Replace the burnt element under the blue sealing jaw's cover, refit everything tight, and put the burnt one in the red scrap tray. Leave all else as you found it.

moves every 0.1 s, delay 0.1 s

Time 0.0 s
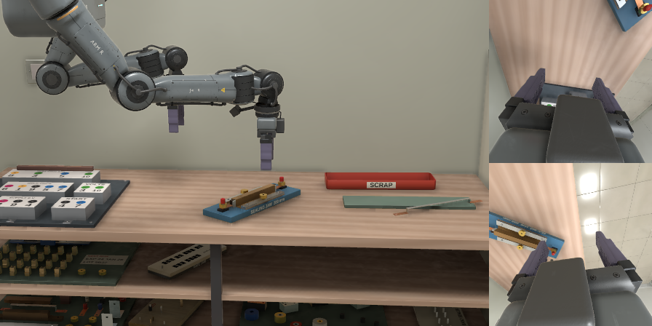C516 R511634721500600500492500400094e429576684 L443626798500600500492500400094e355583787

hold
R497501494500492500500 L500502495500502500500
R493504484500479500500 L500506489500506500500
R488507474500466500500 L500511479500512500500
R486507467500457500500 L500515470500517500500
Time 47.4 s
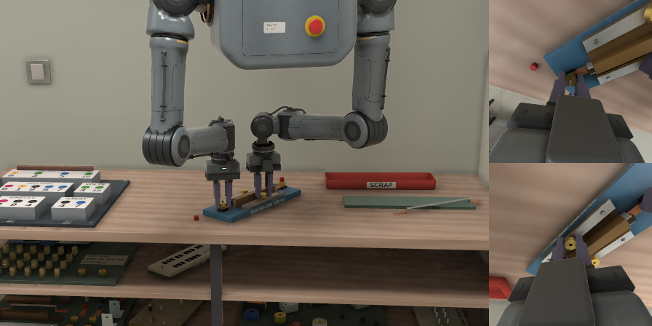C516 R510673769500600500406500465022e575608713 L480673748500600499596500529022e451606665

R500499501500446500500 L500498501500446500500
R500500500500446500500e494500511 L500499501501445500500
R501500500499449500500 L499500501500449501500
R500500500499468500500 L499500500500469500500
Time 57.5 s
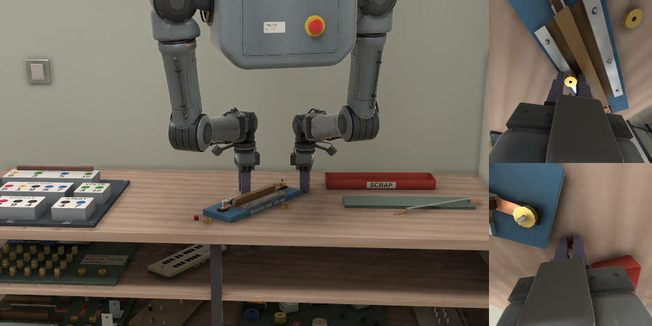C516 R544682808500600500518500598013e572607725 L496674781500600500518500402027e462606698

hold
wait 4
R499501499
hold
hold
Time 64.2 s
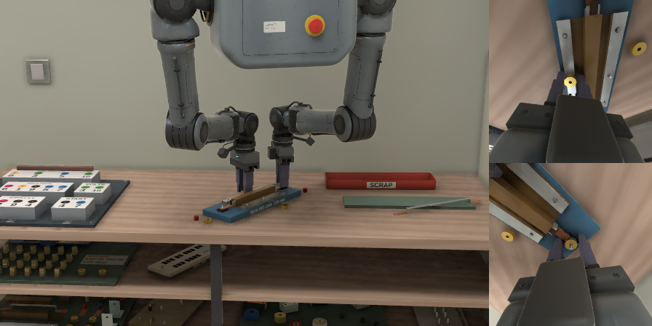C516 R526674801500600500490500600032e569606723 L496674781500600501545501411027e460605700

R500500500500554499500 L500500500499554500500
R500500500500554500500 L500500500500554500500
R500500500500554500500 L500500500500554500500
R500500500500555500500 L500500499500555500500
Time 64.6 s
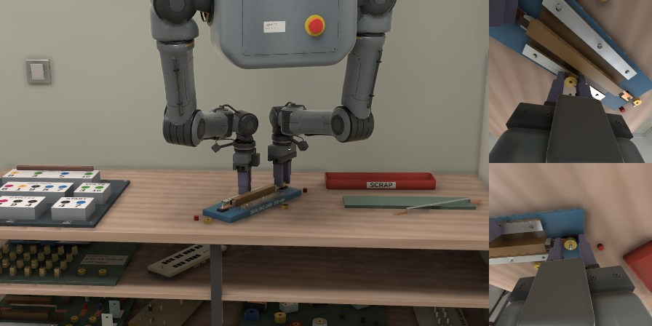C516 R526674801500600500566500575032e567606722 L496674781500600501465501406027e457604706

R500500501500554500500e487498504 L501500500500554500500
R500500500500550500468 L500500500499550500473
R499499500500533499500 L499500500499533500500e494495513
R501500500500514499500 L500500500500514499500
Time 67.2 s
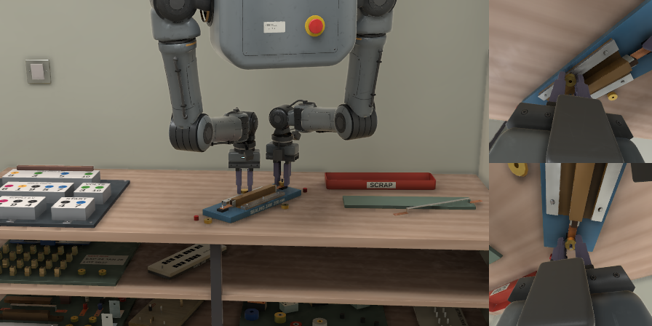C516 R526673801500600500404500528021e571606728 L496673781500600500600500507022e463606698

R500500501501445500500 L500500501500443500500
R500500501501445500511 L500500501500444500510
R499500501501445500500e509494521 L500500501500444500505
R499500501501453500500 L500500501500452500500
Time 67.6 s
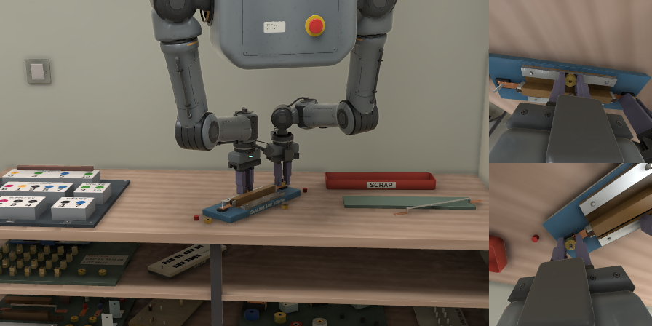C516 R526673801500600500421500439025e574603738 L496673781500600500553500585022e468605699

R500500501500492500500 L499500501500490500500
R501500501500533500500 L500500500500531500500
R499501498500552500500 L499501499500551501500
R499500499500555500500 L499501499500555500500
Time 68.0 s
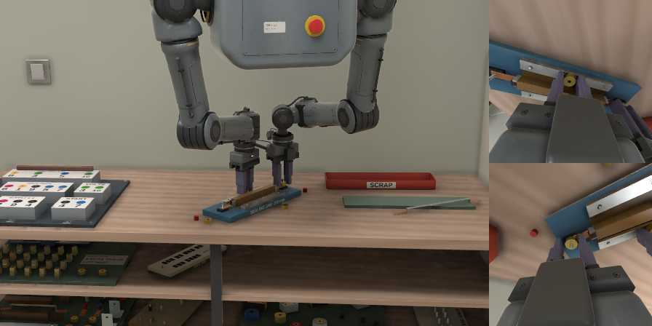C516 R526674801500600500412500452032e574603737 L496673781500600500564500577027e467605699

R500499501501555500500 L500499501500555499500
R500500501501554500500 L500500501500554500500
R500500500500554500500 L500500500500554500500
R500500500500554500500 L500500500500554500500
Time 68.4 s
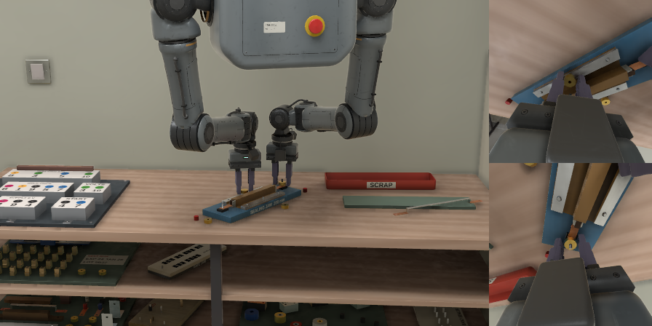C516 R526674801500600500405500533032e572606729 L496674781499600500600501503027e463606698

R500500500500554500500 L500500500500554500500
R500500500500554500500 L501500500500554499500
R500500500500554500500 L500500500500554499500
R500500500500554499500 L500500500500554500500
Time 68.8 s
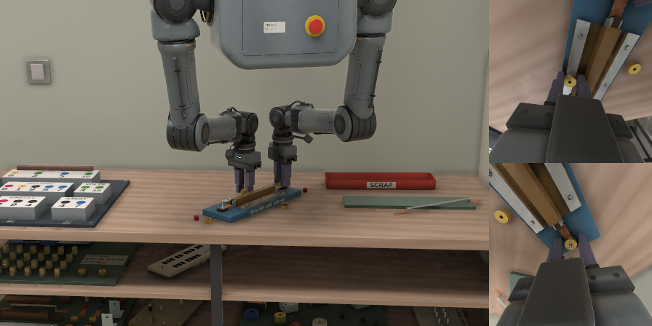C516 R526674801499600500460500592032e570606725 L496674781500600501570500429027e461606699

R500500500500554499500 L500500500500554500500
R500500501500554500500 L500500501500555500500
R500500500500554500500 L500500500500554500500
R500500500500554500500 L500500500499554500500
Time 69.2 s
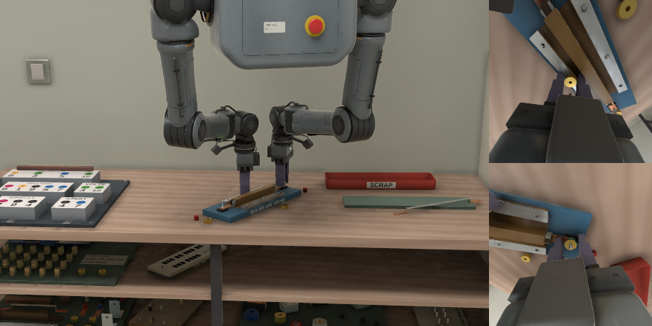C516 R526674801500600500541501591032e568607723 L496674781500600501494501400027e458605703

R500500500500554500500 L500500500499554500500
R500500500500554499500e489498503 L500500500500554500500
R500500500500554499500 L500500500500554500500
R500500500500551500468 L499500500500551500473e490492519
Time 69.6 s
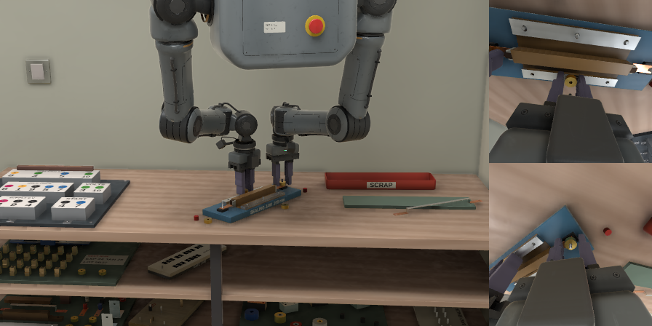C516 R526674801500600500595500532032e565606723 L496674781500600500423500437027e455602710

R500500501500533500500 L500500500499533500500
R501500500500514499500 L501500499499514500500
hold
R500500500500501500500
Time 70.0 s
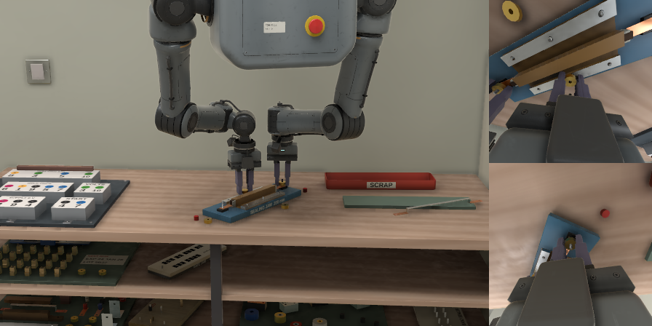C516 R526674801500600500600500491021e562606724 L496674781500600500403500474022e452600716

R500500500500500500500
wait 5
L501499500
hold
hold
R500500500500477500500 L501499500500477499500
R500500500500454500500 L501499500500454499500
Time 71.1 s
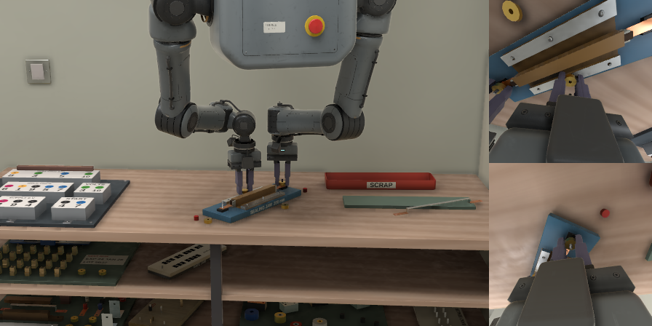C516 R526674801500600500600500490021e562606724 L496674781500600500404500473022e452600716

R500500500500445500500 L501499500500446500500
R500500500500445500500 L501499500500445500500
R500500500500445500500 L501499500501444500500
R500500500500445500500 L501499500501444500500
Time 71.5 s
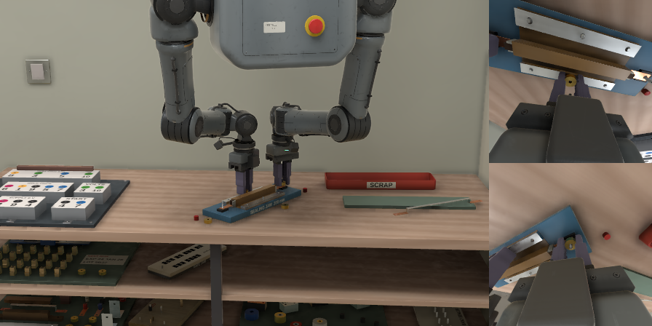C516 R526674801500600500579500562021e566606723 L496674781500600500448500415022e457603708

R500500500500445500500 L501499501500444500500
R500500500500445500500 L501499501501444500500
R500500500500445500500 L501499501501445500500
R500500500500445500500 L501499501501445500500
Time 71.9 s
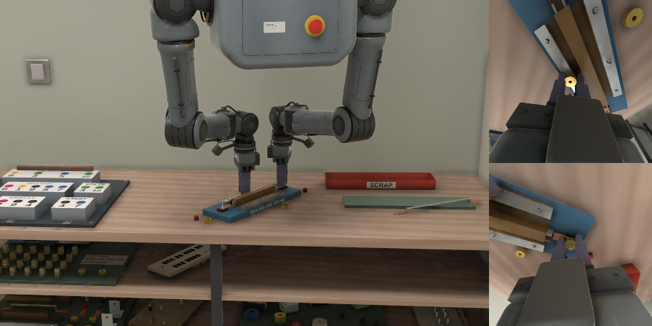C516 R526674801500600500507500600021e569607723 L496674781500600500529500404022e459605702

R500500500500445500500 L501499501501444500500
R500500500500446500500 L501499501501444500500
R500500500500446500500 L501499501501444500500
R500500500500445500500 L501499501501445500500
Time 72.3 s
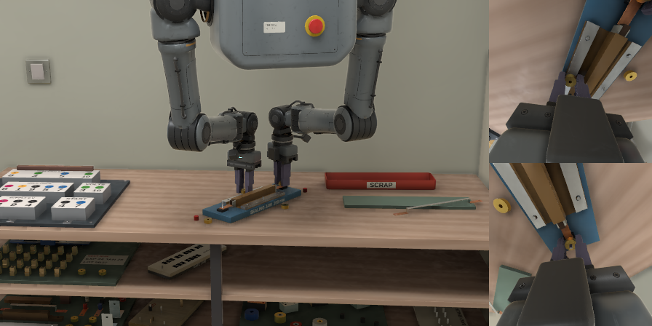C516 R526673801500600500431500572021e570606726 L496674781500600500590500457022e462606698

R500500500500445500500 L501499501501445500500
R500500500500445500500e504497512 L501499501500445501500
R500500500500446500500 L501499501500445501500
R500500500500445500511 L501499501500444501510
